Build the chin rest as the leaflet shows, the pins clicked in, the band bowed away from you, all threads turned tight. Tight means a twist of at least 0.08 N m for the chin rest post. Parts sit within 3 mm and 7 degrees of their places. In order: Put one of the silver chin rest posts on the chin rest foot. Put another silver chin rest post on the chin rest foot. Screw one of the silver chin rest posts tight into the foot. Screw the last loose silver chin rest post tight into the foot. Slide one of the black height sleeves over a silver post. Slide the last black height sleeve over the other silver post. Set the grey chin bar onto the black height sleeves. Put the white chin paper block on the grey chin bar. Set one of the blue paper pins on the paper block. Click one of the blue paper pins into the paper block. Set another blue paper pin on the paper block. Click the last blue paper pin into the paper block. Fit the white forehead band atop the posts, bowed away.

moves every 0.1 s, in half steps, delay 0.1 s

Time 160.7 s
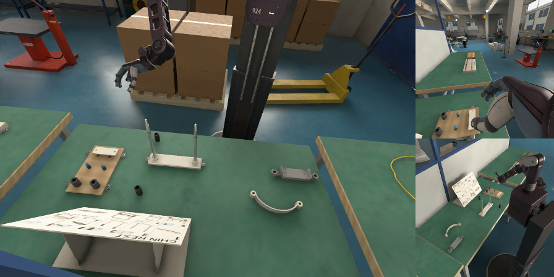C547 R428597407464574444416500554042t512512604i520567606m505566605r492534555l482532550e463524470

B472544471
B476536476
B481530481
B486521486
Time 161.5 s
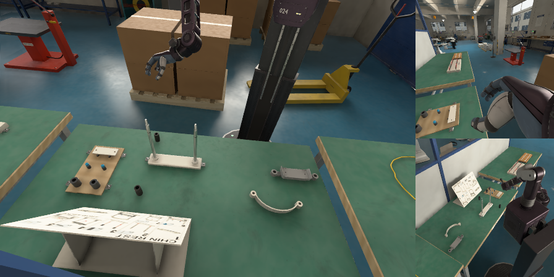C547 R448597428457574448423500564042t512512604i520567606m505566605r492534555l482532550e489524487

hold
hold
hold
R504502502
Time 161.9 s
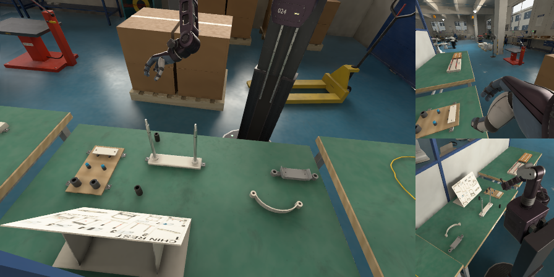C547 R447598428458574448423500563042t512512604i520567606m505566605r492534555l482532550e489524486

R499510502e499512502
R502520501e499522502
R502528501e499530502
R504536500e499538502
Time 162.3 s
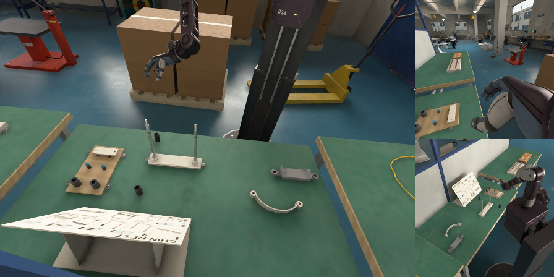C547 R447600428458574448423500563042t512512604i520567606m505566605r492534555l482532550e489526486

R504544502e499548502
R504552502e500552500
R502560501e502558496
R503552499e502550496
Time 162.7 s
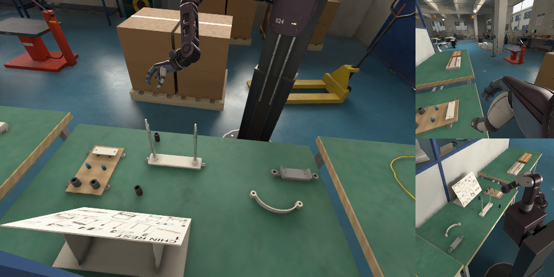C547 R447608428458574448423500563042t512512604i520567606m505566605r492534555l482532550e489534486

R503544499e500546500
R504540500e499544502
R504544502e499546502
R502546501e499548502
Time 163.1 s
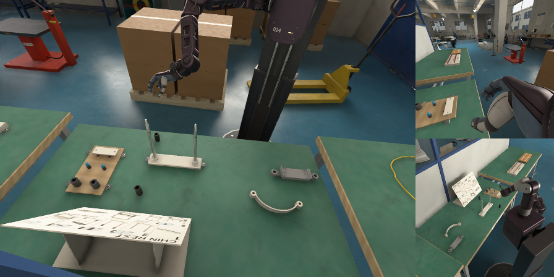C547 R447618428458574448423500563042t512512604i520567606m505566605r492534555l482532550e489544486

R502546501e499550502
R502544501e499548502
R504542502e499544502
R502540501e499544502
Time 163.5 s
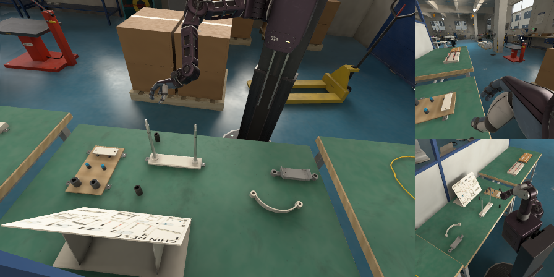C547 R447628428458574448423500563042t512512604i520567606m505566605r492534555l482532550e489553486

R503542499e500544500
R503546499e500548500
R504548500e500550500
R504548502e499550502
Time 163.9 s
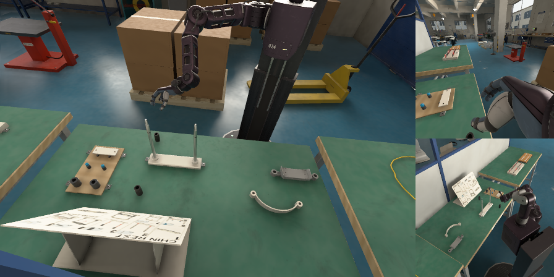C547 R447637428458574448423500563042t512512604i520567606m505566605r492534555l482532550e489562486

R502548501e499550502
R502546501e499548502
R502548501e500550500
R504544502e499546502
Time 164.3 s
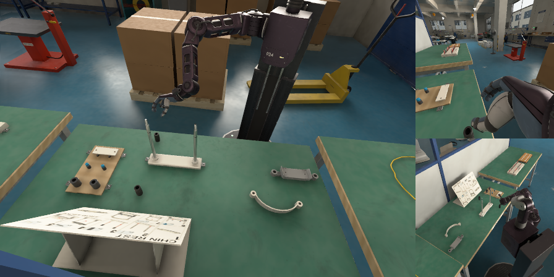C547 R447647428458574448423500563042t512512604i520567606m505566605r492534555l482532550e489572486

R502542501e500544500
R503538499e500542500
R503536499e500540500
R504534502e499536502
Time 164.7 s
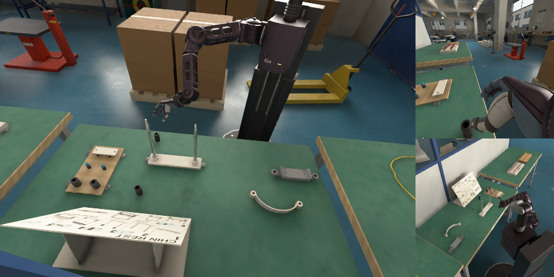C547 R447655428458574448423500563042t512512604i520567606m505566605r492534555l482532550e489581486

R503532504e498532499
R502536501e499538502
R503536499e498542504
R502532501e497538505
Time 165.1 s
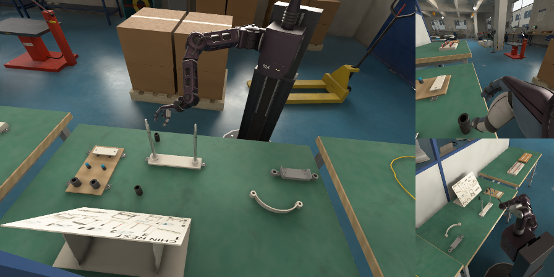C547 R447662428458574448423500563042t512512604i520567606m505566605r492534555l482532550e489588486

R502520501e499526502
R502512501e500514500
Re500508500
hold
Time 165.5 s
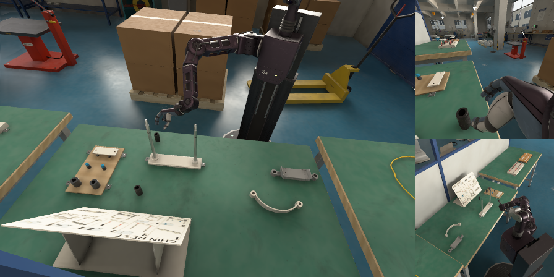C547 R447667428458574448423500563042t512512604i520567606m505566605r492534555l482532550e489593486

hold
hold
R503512486e505518489
R501524471e511536478
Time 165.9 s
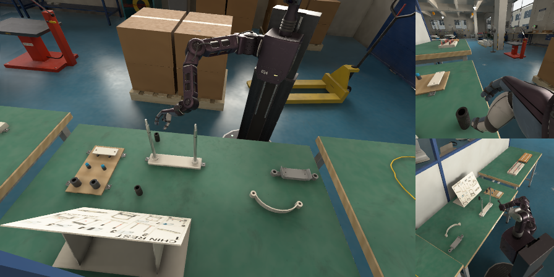C547 R447667428458574448423500563042t512512604i520567606m505566605r492534555l482532550e489594486

R495532464e516540472
R492532467
R489530472
R486528478
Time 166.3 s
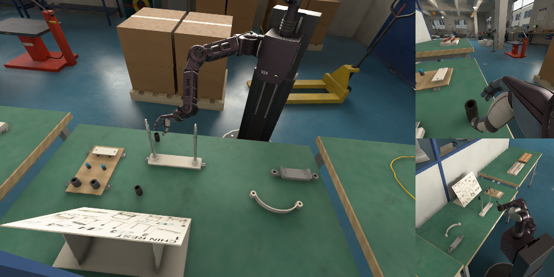C547 R446673422458574448423500563042t512512604i520567606m505566605r492534555l482532550e492600481

R486524482e515536487
R491520487e512536490
R496512494
hold
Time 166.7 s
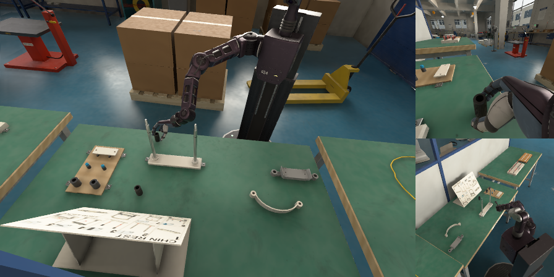C547 R443678418458574448423500564042t512512604i520567606m505566605r492534555l482532550e495607477

hold
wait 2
R500498500
hold
R501498498
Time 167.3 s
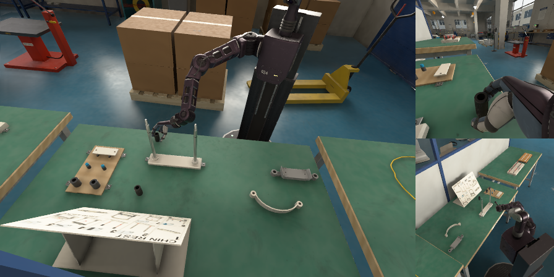C547 R443679418458574448423500563042t512512604i520567606m505566605r492534555l482532550e495608477

hold
hold
hold
Rt501508500i498494500m498494500
Rt502514500i499492500m498492501
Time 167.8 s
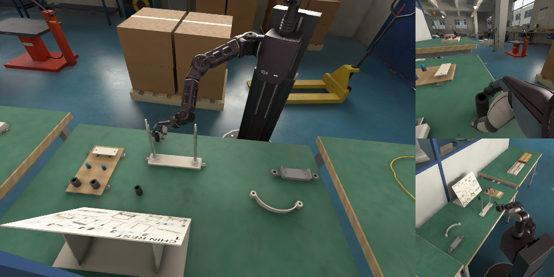C547 R443679417458574448423500563042t512512605i519567606m505566605r492534555l482532550e495608477

Ri499492500m498492500
Ri500492500m499491500
Ri499493500m500493499
Rt500504500m500491499
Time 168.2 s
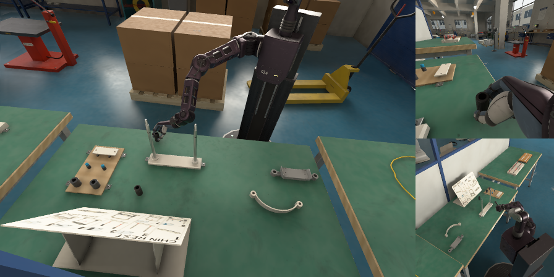C547 R443679417458574448423500563020t514524605i518556606m503557606r492534555l482532550e495608477

R502498501t499506499i500496499m501490497
Rt499510498i500494498m501489496
R502498501t499513497i500493498m501488495
Rt499515496m501488494
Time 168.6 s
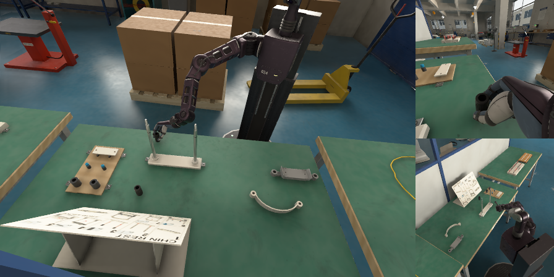C547 R442679417458574448423500563018t514523605i518552605m503553606r492534555l482532550e495608477

Rt499516495
hold
hold
R502486501
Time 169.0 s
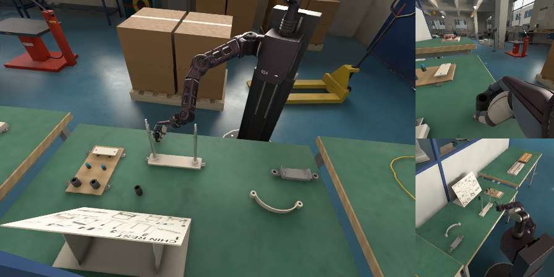C547 R442679417458574448423500563017t514523605i518551605m504553606r492534555l482532550e495608477

R502472501
R502458501
R504450500500498500500
R502444501
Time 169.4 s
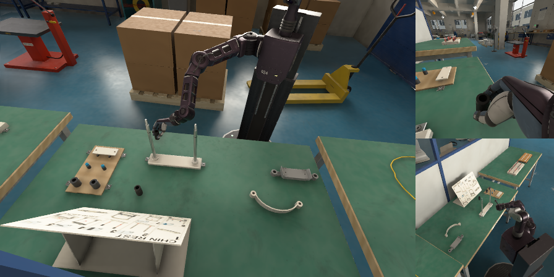C547 R442673417458574448423500563017t514523605i518551605m504553606r492534555l482532550e494605478

R502446501
R502464501
hold
hold
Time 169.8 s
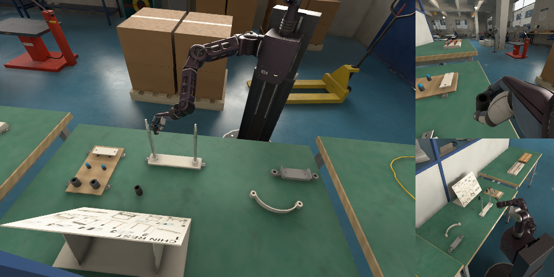C547 R442665417458574448422500563017t514523605i518551605m504553606r492534555l482532550e492599481

hold
R504460487502494501500
R507422472502488501500
R508398461502484501500
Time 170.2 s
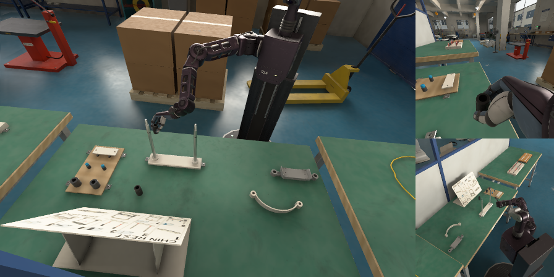C547 R443661416459575447421499561017t514523605i518551605m504553606r492534555l482532550e491598481

R506398461503484499500
R503398462504482500500
R503396462504482500500
R501396461504480500500
